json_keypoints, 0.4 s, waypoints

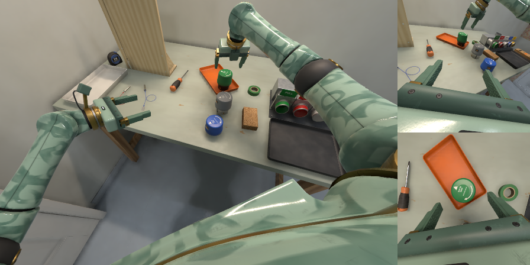R 673 -382 146, 32 -12 -94, -34 -94 1, 100. L 554 27 158, 28 -92 -26, -95 -30 2, 90. Camera 149 -27 519, 52 -21 -83, -37 -93 0
{"right": {"points": [635.1, -367.4, 259.1, 693.7, -325.6, 145.9, 653.2, -438.2, 146.6]}, "left": {"points": [519.7, 138.1, 188.7, 501.2, 10.9, 158.7, 606.1, 43.5, 157.0]}}

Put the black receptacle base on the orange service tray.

{"done": true}
